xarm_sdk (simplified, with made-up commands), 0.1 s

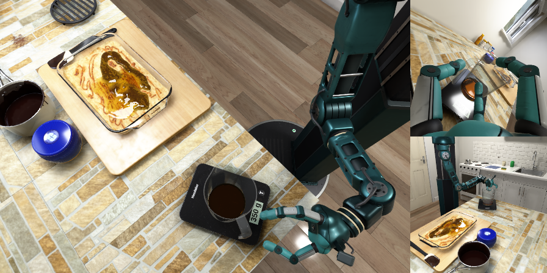R 252 436 154, 100 2 -1, 2 -99 17, 64, tips 0 -38 152, 40 23 153, -32 19 153. Camera 380 499 751, 4 -41 -91, -100 -7 -1
arm.set_servo_cartesian([251.6, 435.5, 153.8, 94.6, -80.5, 86.5])
arm.set_gripper_position(367)
arm.move_thumb(0.0, -37.7, 152.5)
arm.move_index(39.7, 22.9, 153.0)
arm.move_middle(-32.3, 18.6, 152.6)

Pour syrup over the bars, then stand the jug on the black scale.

arm.set_servo_cartesian([251.8, 435.6, 153.6, 94.4, -80.5, 86.7])
arm.set_gripper_position(352)
arm.move_thumb(0.0, -37.1, 151.9)
arm.move_index(35.7, 20.9, 153.0)
arm.move_middle(-31.9, 19.0, 152.7)
